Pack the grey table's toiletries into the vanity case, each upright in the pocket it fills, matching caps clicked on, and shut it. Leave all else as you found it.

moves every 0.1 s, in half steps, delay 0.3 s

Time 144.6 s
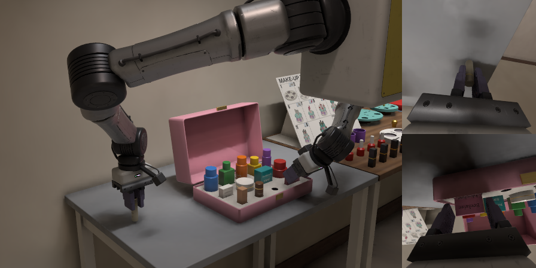C517 R569627561455571555423500437065e627571605 L454631522500600501422500437017e451534459

R432412535475502480500e462434540 L580444525
R419412535470500477500e454428537 L593444529
R414414538467500474491e450426532 L600448532
R411416536466500472500 L609454533
R409418537465500471500 L612462534
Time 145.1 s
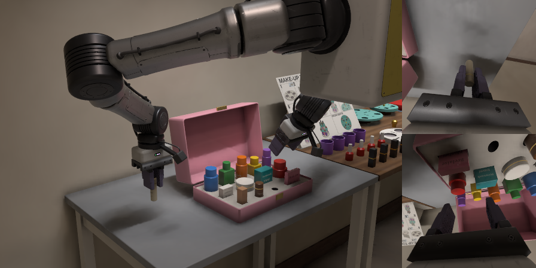C517 R558606568466584542422500437065e621559614 L469618527500600501422500437017e449529459

R409420537465500471500 L614468533e511508577
R411424536467500474500 L614476535500500500500e517512590
R417432534469500475500 L615486537e527522597
R428446530472500478500 L617496536e536532600
R441460525478500483500 L619504536
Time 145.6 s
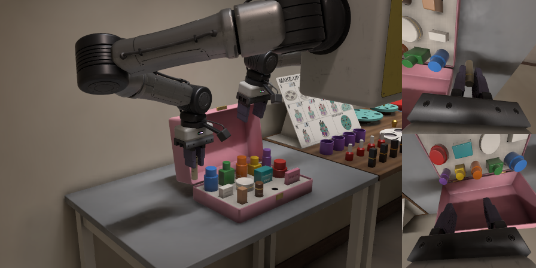C517 R534585578489598514422501437056e607541619 L498607535500600501422500437017e450530473

R460480518485500489500 L617512536
R480504510 L616520534
R497516503 L610528530e570546587
R502514499 L604536526
L590540521
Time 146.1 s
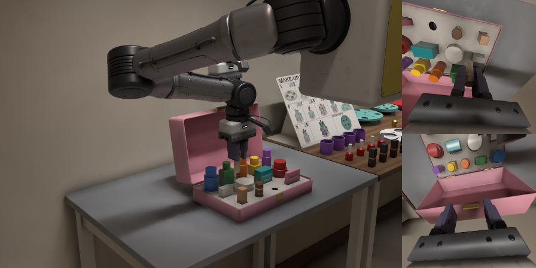C517 R519574584505600495422500437056e593533616 L527608545499600501422500437017e460539498

L576542514
L552538508
L525532503
L504522500
L499512498
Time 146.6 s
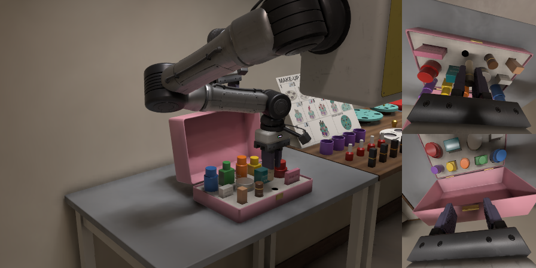C517 R519576584505600495422500437056e593534616 L551617551500600500422500437017e478551516

L500504500
hold
hold
hold
hold
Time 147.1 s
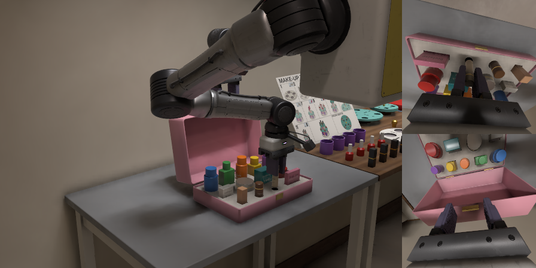C517 R519576584504600495422500437056e593534616 L553621551500600501422500437017e481555517

L500506500
L500512500
L502518499e505504502
L500520500
L501528502
L500534500
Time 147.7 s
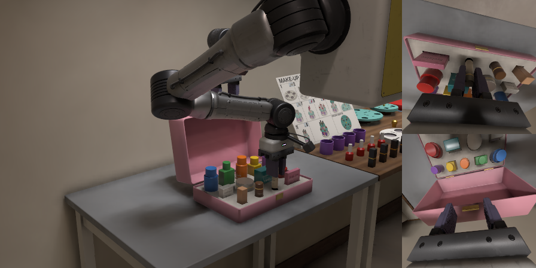C517 R519576584504600495422500437056e593534616 L553623551500600501422500437017e482555516

L502532499
L500520500
L498508501
hold
hold
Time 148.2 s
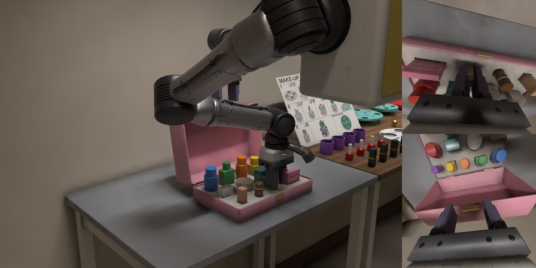C517 R519576584504600495422500437056e593534616 L553630551500600501422500437017e483559516

hold
R500514500
R500526500
R500530500
R500524500
R500516500
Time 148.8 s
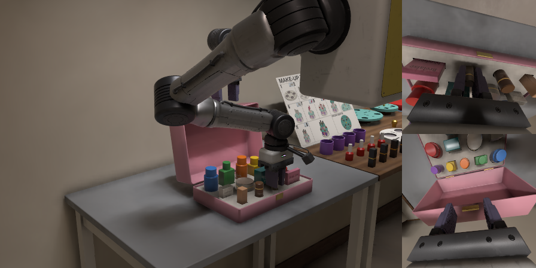C517 R519577584504600495422500437056e593534616 L553630551500600501422500437017e484559516

R500508500500500500460 L500502500500500500510
R500502500500500500460 L502502499500500500508
R500500500500500500460
hold
L500500500
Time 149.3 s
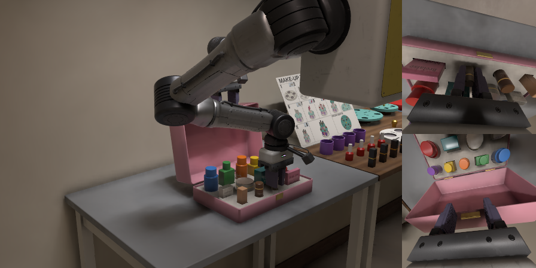C517 R519582584504600495422500437056e593537615 L553631551500600501422500437017e484559516

hold
hold
R500500500500500500460
R500500500500500500460
hold
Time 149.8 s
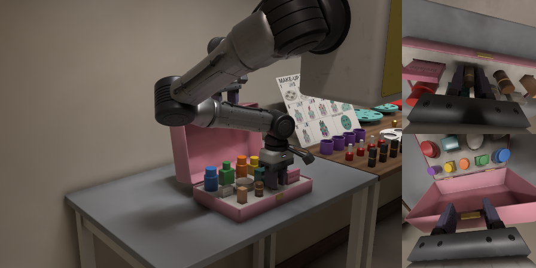C517 R519582584504600495422500437048e593537615 L553631551500600501422500437025e484559516

L500498500
L500486500
L498470501
L490456497
L477448496e471464498
L456448487500502500500e456456485
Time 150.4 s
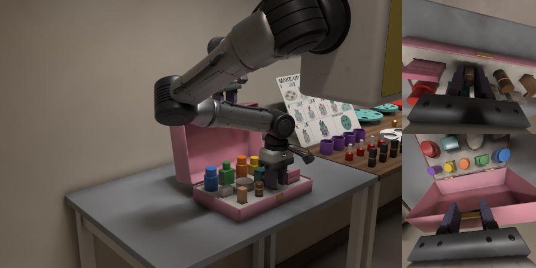C517 R519582584505600495422500437040e593537615 L553630551500600501422500437025e483559516

L433454477498504501500e440452465
L411462464498506501500e428454440
R501500497 L396468459500506500500e423450423
R506498493503500501500 L386474454500506500500e422446408
R511498485504500505500 L380478450500508500525e428444397
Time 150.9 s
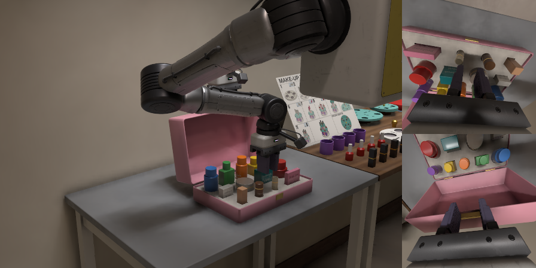C517 R519582584505600495422500437040e593537615 L545617548500600501422500438025e474550512

R522496472509500507500 L377482449499508498500e438444389
R534498459513500510500 L377486449500508500500e447444385
R545502444516500513500 L378490451498506501500
R553508432519500516500 L384492450498506501500
R559516426522500517500 L393496456500506500500
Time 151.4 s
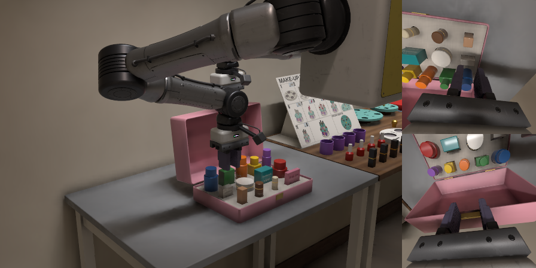C517 R521582582501600499422500437040e595538616 L515611536500600501418501443025e455536488

R559526426524498517500e496522491 L405498459500506500500
R556536429524498517500e490530485 L421498468
R555544432522498517500e484540476 L439498474499504503500
R552552435521500515500 L466500485
R551560437521500515500 L487500494500500500500
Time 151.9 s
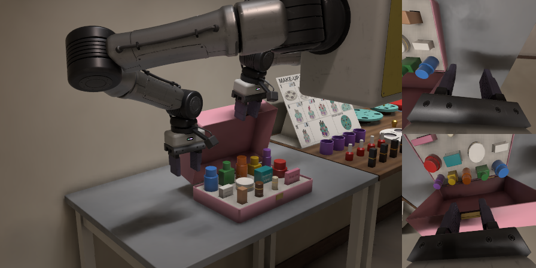C517 R534584566485597518422500438040e598542616 L487609524500600501415501448050e449526461

R545568444520500514500
R542574447518500512500
R536582454515500511500e491558454
R532586460512500508500e496554456
R526590467506500504500e505550462
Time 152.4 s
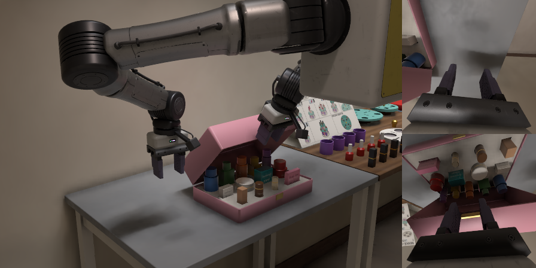C517 R547597549470588536422500437040e594555607 L478608521500600501414500449050e449524455

R522590472e515548466
R514584482e515538473
R508572488e514528480
R502552495
R500534500
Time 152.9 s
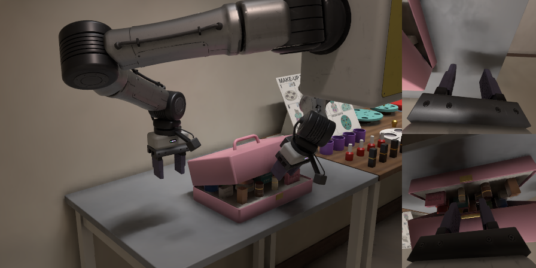C517 R556619539464582544422500437040e593569596 L478609521500600500414500449050e449524455

R498528501
R498532501
R498528501 L500500500
R497524503
Re497500499
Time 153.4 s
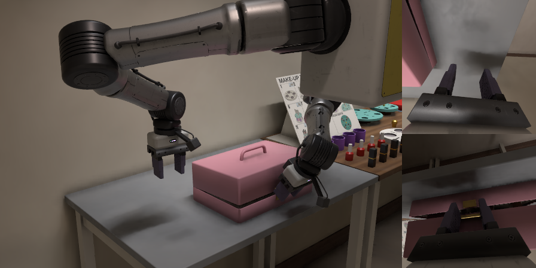C517 R557632537464582544422500437040e596574593 L478608521500600500414500449050e449524455

hold
R499508503497500497500
R498502501
R498500501
hold
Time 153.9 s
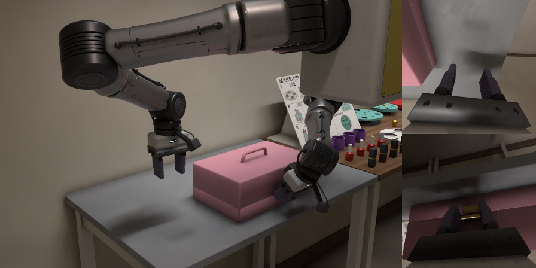C517 R557634537463581545422500437040e596575592 L479609521500600501414500449050e449524455

hold
R499500503499500498514
hold
hold
hold
hold
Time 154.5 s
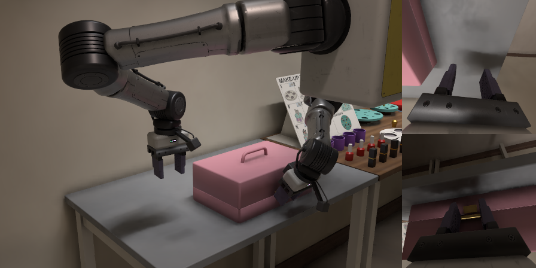C517 R557634537464582544422500437040e596575592 L478608521500600500414500449050e449524455

R498500501
R499498498
R504488494
R509476490
R516452492494500496500e498488511
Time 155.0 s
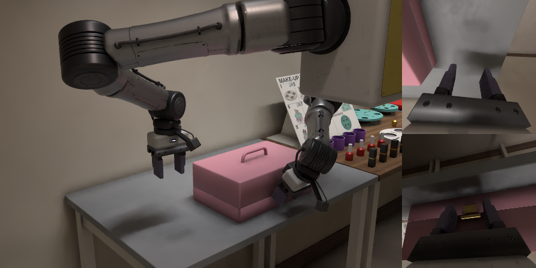C517 R557634537465583544422500437054e596575592 L478608521500600500414500449050e449524455

R520430501490500491500e502474527
R516412524484500487500e513456551
R513408540478500483500e525442565
R509414546476500482500e530438568
R507426540478500483500e531444557
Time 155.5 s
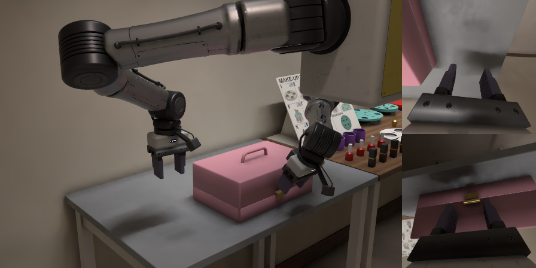C517 R560623536468586540422500437054e596572595 L478608521500600500414500449050e449524455

R504448528484500487500e523458538
R504466516491500493500
R501484508
hold
hold
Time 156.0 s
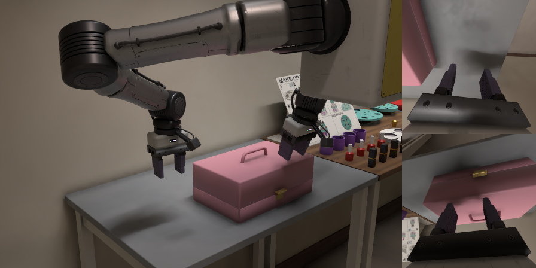C517 R562604546481595524422500437054e603559609 L478608521500600501414500449050e449524455

hold
hold
hold
hold
hold
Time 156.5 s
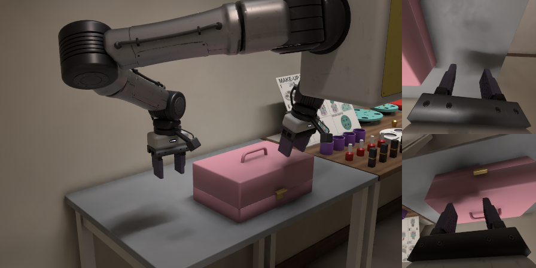C517 R562603546481595523422500437054e604557610 L478608521500600500414500449050e449524455

hold
hold
hold
hold
hold
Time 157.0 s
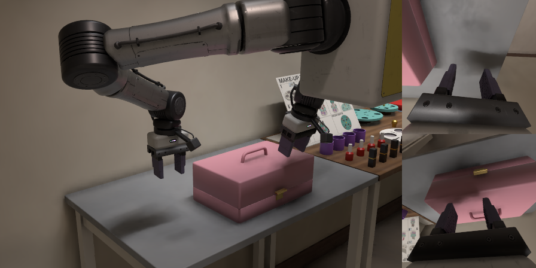C517 R562603546481595523422500437054e604557610 L478608521500600500414500449050e449524455

done
